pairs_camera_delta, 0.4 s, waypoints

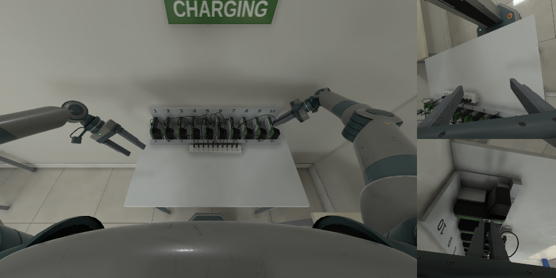R 419 -98 874, -62 43 65, 0 83 -55, 11. L -353 52 670, 55 58 60, -83 31 46, 110. Base. Head 0 56. Camera 805, 0 -56 -83

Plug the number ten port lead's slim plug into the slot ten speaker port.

R: position x=+0 y=+5 z=+8 rotation rx=-0.1 ry=-0.1 rz=-0.1 grip=-6 | L: position x=+0 y=+0 z=+0 | base forward=+0 left=+0 turn_left=+0.0
